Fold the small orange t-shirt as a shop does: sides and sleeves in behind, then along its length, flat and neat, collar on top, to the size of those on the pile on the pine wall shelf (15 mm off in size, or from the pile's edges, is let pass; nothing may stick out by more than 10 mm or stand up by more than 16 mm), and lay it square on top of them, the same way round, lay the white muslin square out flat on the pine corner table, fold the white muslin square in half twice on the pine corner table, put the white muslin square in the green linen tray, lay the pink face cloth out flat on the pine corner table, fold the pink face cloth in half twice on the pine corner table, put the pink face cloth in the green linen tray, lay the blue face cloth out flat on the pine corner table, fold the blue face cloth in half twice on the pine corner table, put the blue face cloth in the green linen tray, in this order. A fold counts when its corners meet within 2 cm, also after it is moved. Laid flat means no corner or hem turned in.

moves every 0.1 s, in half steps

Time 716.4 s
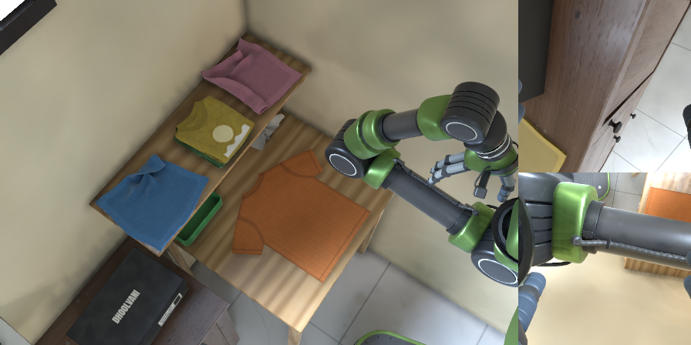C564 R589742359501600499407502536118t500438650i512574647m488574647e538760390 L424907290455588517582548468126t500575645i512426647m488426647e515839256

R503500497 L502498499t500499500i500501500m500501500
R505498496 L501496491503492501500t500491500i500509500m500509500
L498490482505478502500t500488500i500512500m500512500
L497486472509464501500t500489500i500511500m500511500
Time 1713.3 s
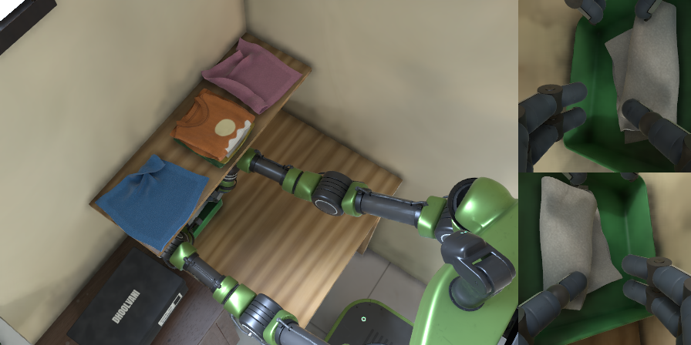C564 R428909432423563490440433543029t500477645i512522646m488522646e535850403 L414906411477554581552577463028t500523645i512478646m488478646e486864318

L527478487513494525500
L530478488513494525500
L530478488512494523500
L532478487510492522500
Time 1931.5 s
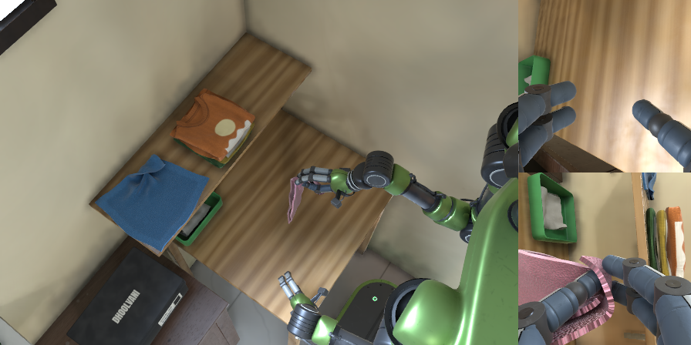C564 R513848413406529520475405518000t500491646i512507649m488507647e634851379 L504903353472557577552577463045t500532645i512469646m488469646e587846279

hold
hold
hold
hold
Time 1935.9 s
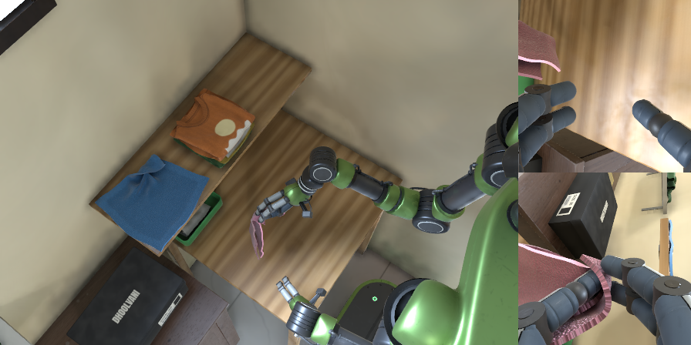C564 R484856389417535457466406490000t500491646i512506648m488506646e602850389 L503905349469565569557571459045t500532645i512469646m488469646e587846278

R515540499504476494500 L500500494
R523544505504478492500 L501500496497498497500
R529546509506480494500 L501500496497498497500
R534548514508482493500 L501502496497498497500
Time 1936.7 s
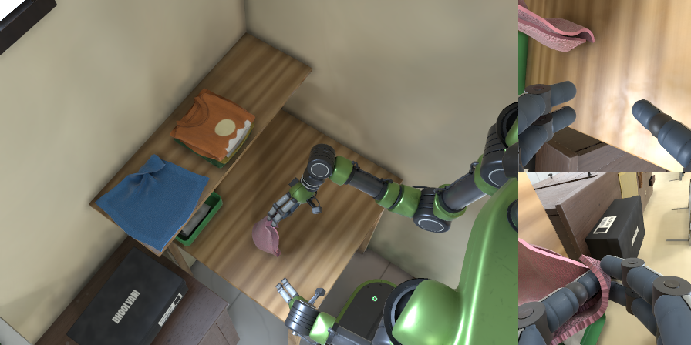C564 R492870392429543444464410477000t500491646i512505648m488506646e605851390 L503905347469569566560568457045t500532645i512469646m488469646e586847279

R556554527511490494500 L501500497
R556554527511490494500 L501500497497500497500
R558556529511490494500 L501500497497500497500
R560556528511490494500 L501500497495500498500
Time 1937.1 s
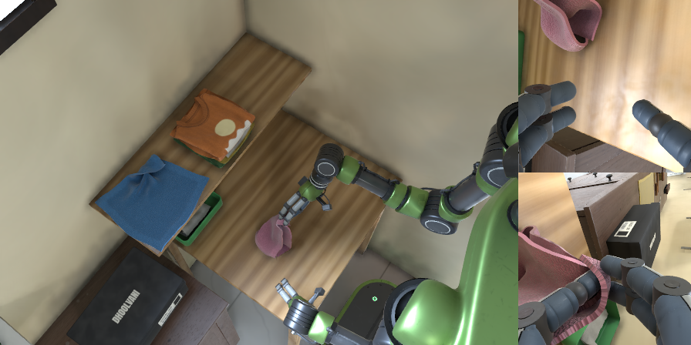C564 R502880397434548443463413469000t500491646i512505648m488506646e610852388 L503905347471570565561566457045t500532645i512469646m488469646e585847279

R563558531510490492500 L501502497
R565560531510488492500 L501502497495498498500
R566560532509488490500
R568562532509486490500 L501500497497498497500
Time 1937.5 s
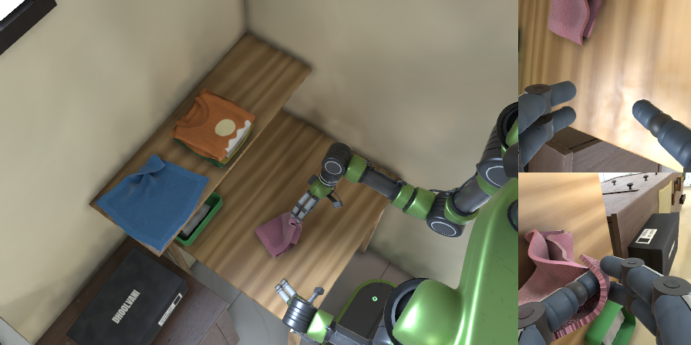C564 R512889402440554441461416462000t500491646i512505648m488506646e614852387 L503906347471572563563564455045t500532645i512469646m488469646e584847279

R567560534509486490500 L501500497
R566560532509488490500 L501500496497500497500
R565558531511490490500 L501500496497500497500
R563554529511492490500 L501500497497498497500
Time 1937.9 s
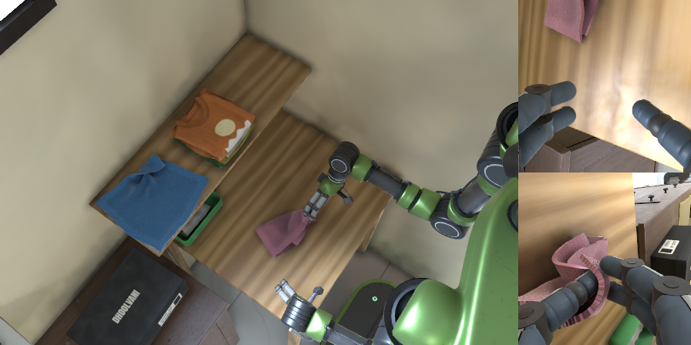C564 R521898407446559440460419457000t500491646i512505648m488506646e617852386 L503906346472573562564563455045t500532645i512469646m488469646e583848280

R558550529511494490500 L501500497497498497500
R555546526511496490500 L501500497
R551542525513498489500 L501500496495500498500
R551540525513498489500
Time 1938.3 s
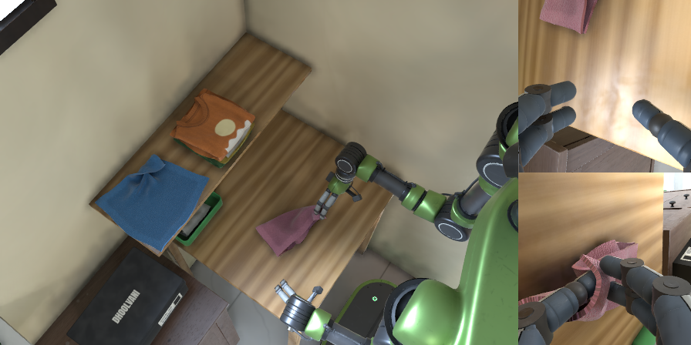C564 R531907412451566443457425450000t500491646i512505648m488505646e620852384 L503906346473575560565560454045t500532645i512469646m488469646e582848280

R549538526513500489500 L501500497495498498500
R548538524512500492500 L501502497
R546538522512500492500 L503502497497498497500
R541534520508500493500 L502502495
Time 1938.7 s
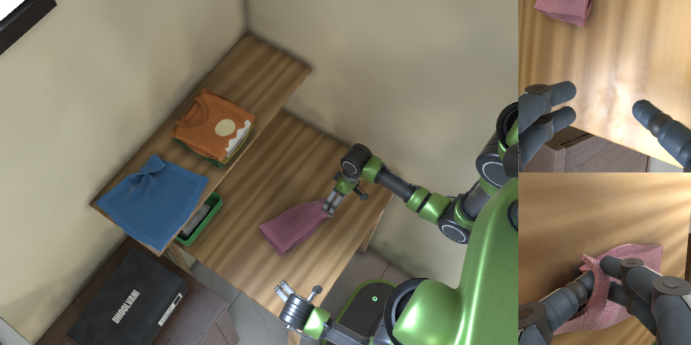C564 R538913416455572447454430445000t500491646i512505648m488505646e622852382 L503907346473577558566559453045t500532645i512469646m488469646e581848280

R536532517 L501500496497500497500
R530528515503500497500 L501500496495500498500
R527526512
R518518509 L501500497497498499500
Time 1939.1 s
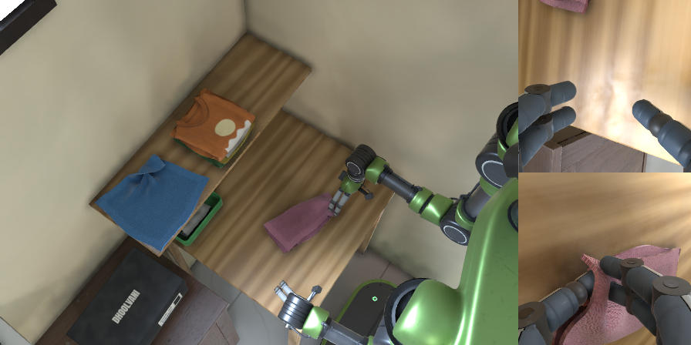C564 R543918419457574449452433444000t500491646i512505648m488505646e623852381 L503907345474579556567556452045t500532645i512469646m488469646e581848280

hold
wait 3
R502498499
hold
R505500496500502500500
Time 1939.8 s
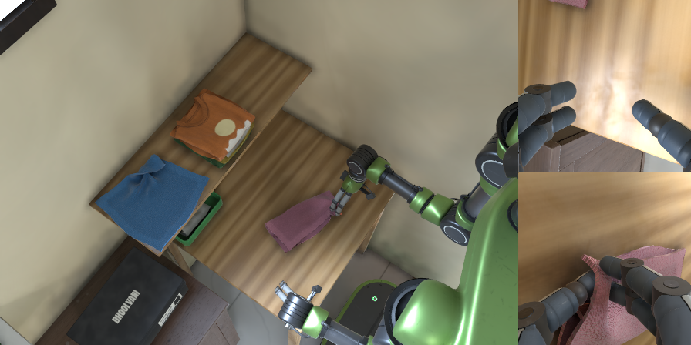C564 R544919419457574449452433443000t500491646i512505648m488505646e623852381 L503907345474579556568556452045t500532645i512469646m488469646e580848280

R511502490500508500500
R518504485500512500500
R520504483500514500500
R519504481501516502500
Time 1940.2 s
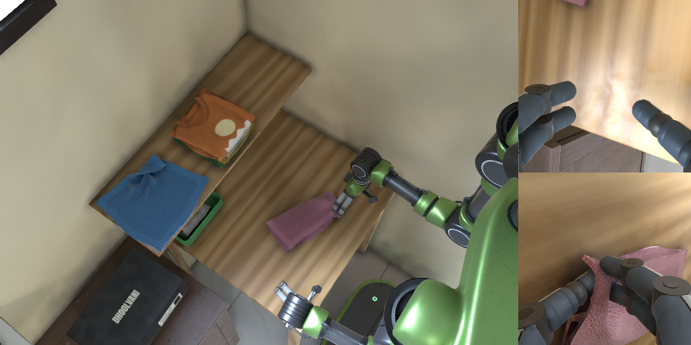C564 R546920418455574451449433446000t500491646i512505648m488505646e626852379 L503907345474579556568556452045t500532645i512469646m488469646e580848280

R517504482501516502500
R514504480500516500500
R513504481500516500500
R509504484500514500500
